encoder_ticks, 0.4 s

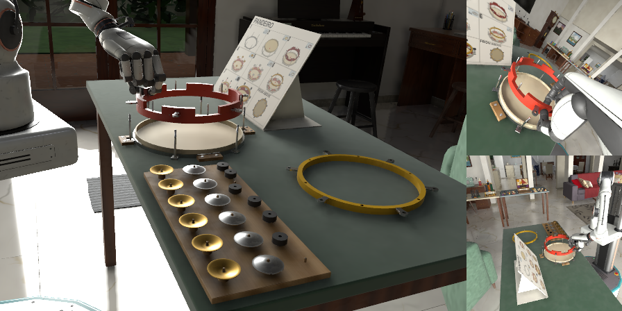R joints -41 23 120 -72 88 123, 470 117 85, 9 -24 -97, 19 -95 25, 0, tips 24 55 154, 26 82 157, 10 64 89, -14 61 79, -31 59 72. Torso joints 489. Base. Camera -146 -936 426, 61 69 -38, 76 -64 6
1578,2311,3413,1230,3044,3453,0,24,55,154,26,82,157,10,64,89,-14,61,79,-31,59,72,489,0,0,2048

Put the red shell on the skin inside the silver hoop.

1576,2336,3414,1229,3026,3486,0,28,70,147,29,66,147,10,64,89,-15,61,79,-30,59,73,489,0,0,2048
